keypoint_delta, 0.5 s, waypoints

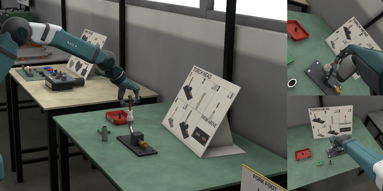R -52 549 1831, 0 100 0, 83 0 56, 0, tips 19 38 105, 18 62 108, 6 45 70. Camera 693, 0 26 97, 100 -1 0

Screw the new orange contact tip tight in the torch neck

R500500500496500497503500502t487502500i512498500m500500499
